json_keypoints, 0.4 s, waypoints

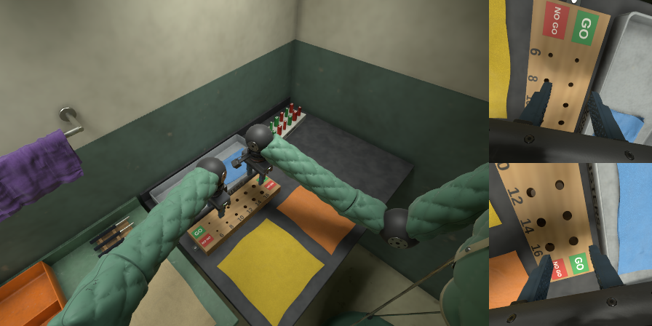R 729 -32 106, 9 0 -100, 100 -1 9, 50. L 729 163 105, 9 -1 -100, 100 0 9, 50. Base. Camera 291 411 854, 51 -45 -73, -70 -71 -4
{"right": {"points": [717.5, -32.0, 225.1, 693.9, -31.9, 102.3, 763.3, -32.3, 108.8]}, "left": {"points": [718.2, 163.7, 224.2, 764.2, 163.0, 108.0, 694.7, 163.2, 101.4]}, "base": [0.0, 0.0, 0.000]}

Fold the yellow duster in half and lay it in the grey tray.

{"right": {"points": [586.1, 34.4, 201.4, 557.2, 34.5, 79.8, 626.8, 34.0, 83.3]}, "left": {"points": [586.7, 230.9, 201.2, 627.4, 230.5, 83.1, 557.6, 230.7, 79.7]}, "base": [0.1, 0.0, -0.001]}
